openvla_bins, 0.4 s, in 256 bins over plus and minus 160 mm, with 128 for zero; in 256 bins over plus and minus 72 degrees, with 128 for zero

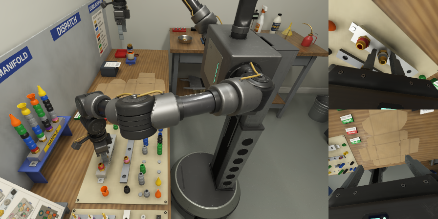R -222 -410 984, -2 76 65, -4 -65 76, 110. L -263 201 802, -2 76 65, -42 -60 68, 36. Base. Camera 726, 2 -76 -65

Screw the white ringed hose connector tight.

128 128 128 128 128 128 255 129 128 128 130 58 69 83 128 128 128
